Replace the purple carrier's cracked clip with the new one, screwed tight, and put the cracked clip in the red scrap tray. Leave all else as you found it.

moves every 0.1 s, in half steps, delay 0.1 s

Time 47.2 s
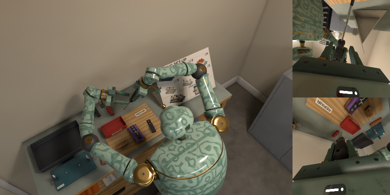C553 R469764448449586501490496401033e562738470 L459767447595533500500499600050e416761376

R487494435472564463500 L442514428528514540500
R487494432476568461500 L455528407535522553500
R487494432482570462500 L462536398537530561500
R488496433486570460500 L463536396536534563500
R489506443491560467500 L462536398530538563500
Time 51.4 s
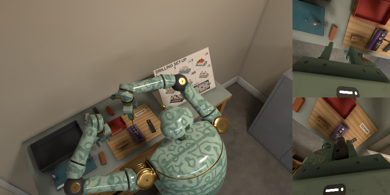C553 R465775424500600501507499600033e532731445 L427785387499600500584501554050e410752320

R500508494
R501506499
hold
R501502499500502500500
hold
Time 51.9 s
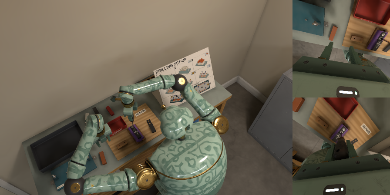C553 R464776423500600500507500600033e532733446 L428785387499600500584501554050e410752320

hold
R501504499500452500500
R501506499500404500500
R503506497501388501500
R503504497501388501500
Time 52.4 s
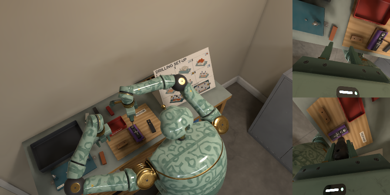C553 R465777423500600501463499593033e532733446 L428785387499600500584501554050e410752320

R501504499500388500500
R501504499500386500500
R501504499499388501500
R503504500499386501500
R503504500499386501500
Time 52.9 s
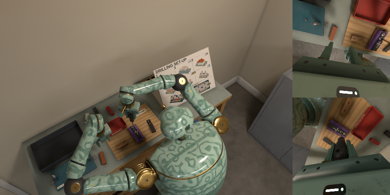C553 R465777423500600501401500512033e533732445 L428785387499600500584501554050e410752320

R501504499501388501500
R501504499501388501500
R503504500500386500500
R501504501499388501500
R501504501499386501500
